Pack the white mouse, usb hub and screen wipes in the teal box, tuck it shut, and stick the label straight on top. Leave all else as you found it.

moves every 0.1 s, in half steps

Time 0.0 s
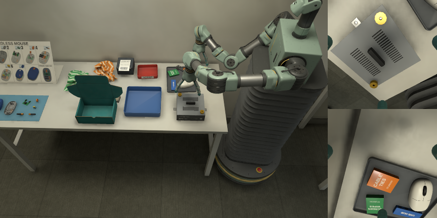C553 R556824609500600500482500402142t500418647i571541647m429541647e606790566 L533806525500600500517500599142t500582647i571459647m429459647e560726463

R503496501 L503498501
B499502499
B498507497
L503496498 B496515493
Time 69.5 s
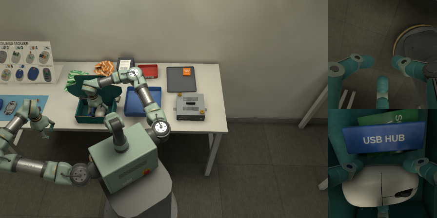C553 R387843507501600500565499576069t500462646i535520646m459525646e456770513 L332809445500600500568500573029t500523646i520489647m480489647e313754377

R502532499t500502499i491499498m514495498
R502520499t500501500i498500500m502499500
Rt500499500i501501500m499500500
Rt500497500i502502500m498501500
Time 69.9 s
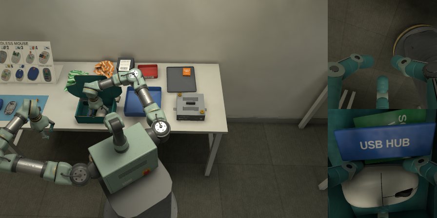C553 R387847507501600500565499576071t500461646i536520646m457526646e456773513 L332809445500600500568500573029t500523646i520489647m480489647e313754377

R504500500t500496500i503502500m498501500
Rt500491500i506504500m495503500
Rt500489501i508505500m493504500
Rm496502500
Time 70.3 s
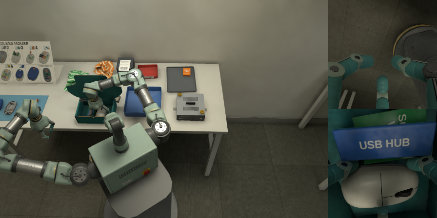C553 R387848508501600500565499576085t500452646i542524646m452529647e456773514 L332809445500600500568500573029t500523646i520489647m480489647e313754377

Rm500499500
Rm503497500
Rt500499500m503497500
hold
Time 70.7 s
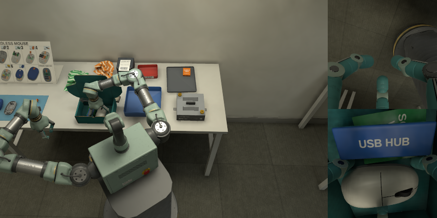C553 R387848508501600500565499576089t500448647i545526646m453527647e456773514 L332809445500600500568500573029t500523646i520489647m480489647e313754377

hold
R502480499
R502460499
R502436499
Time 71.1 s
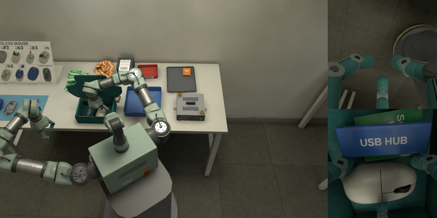C553 R387845508501600500565499576089t500448647i545526646m454527647e456772513 L332809445500600500568500573029t500523646i520489647m480489647e313754377

R503416498
R505386497
R510360494t500504500i496498500m504498500
R527346486t500512500i489494500m510494500
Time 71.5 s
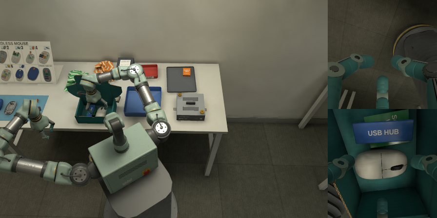C553 R388828507501600500565499576085t500450647i543525646m456525647e457762512 L332809445500600500568500573029t500523646i520489647m480489647e313754377

R543348479t500512500m510494500
R550370475t500512500i490494500m510494500
R548398476t500512500i490494500m510494500
R535436484498500501500t500512500i490494500m511494500
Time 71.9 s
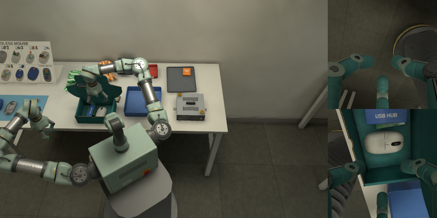C553 R394809504500600500564499576054t500467647i530517646m468518647e464748510 L332809445500600500568500573029t500523646i520489647m480489647e313754377

R520466490t500512500i490494500m511494500
Rt500506500i491495500m510494500
Rt500505500i496498500m505497500
Rt500502499
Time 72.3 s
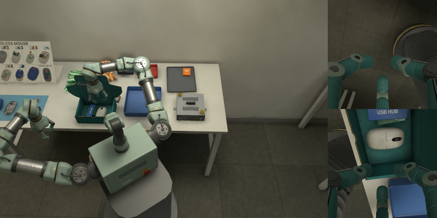C553 R396806503500600500564500576033t500476647i521512646m478512647e466746510 L332809445500600500568500573029t500523646i520489647m480489647e313754377

Rt500506498i495497498m505497498
Rt500501500i500499500m501500500
Rt500502500i497498499m504498499 B500506494
Rt500498501i501500501m499500501 B499516483
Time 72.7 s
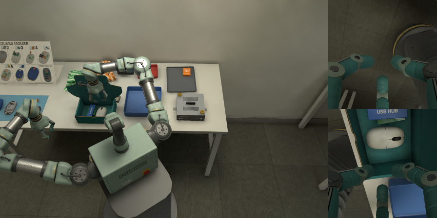C553 R397806503500600500565501576027t500479646i519511646m481511646e466746509 L332808446500600500569500572030t500523646i520489647m480489647e312754377

B499527469
Ri501501501 B498538457
B499548447
B499556439
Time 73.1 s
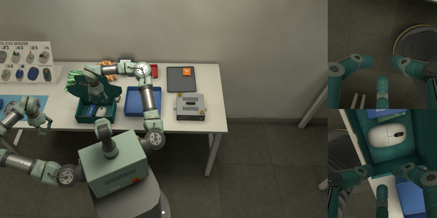C553 R397806500500600500575500567030t500477647i520512647m480511647e467746499 L325808451500600500578500563030t500523646i520489647m480489647e299754385

B499560433
B499564429
B500565427
B500565427
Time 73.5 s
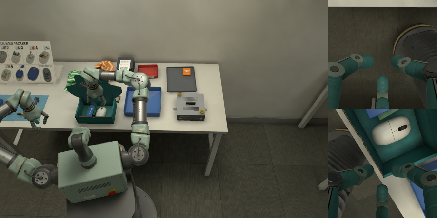C553 R397806495500600500587500550030t500477647i520512647m480511647e466746480 L317809462500600500589500545030t500523646i520489647m480489647e278754403

B500562431
B499557437
B499549445
B499540454
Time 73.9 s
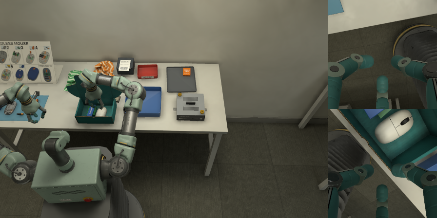C553 R396806492500600500594500534030t500477647i520512647m480511647e461746463 L311809473500600500596500529030t500523646i520489647m480489647e263754422

B499531465
B499520478
B499508490
hold
